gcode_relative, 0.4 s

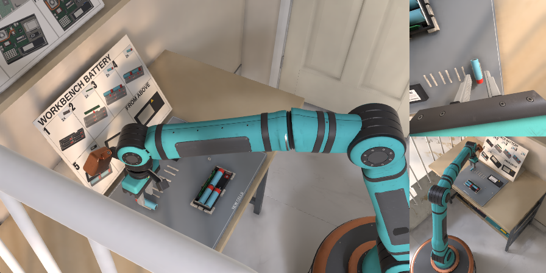R 798 272 877, 0 0 -100, 6 100 0, 30. Camera 351 826 1940, 28 -59 -76, -91 -42 0

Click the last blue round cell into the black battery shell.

G91 G1 X0.0 Y0.5 Z-2.4
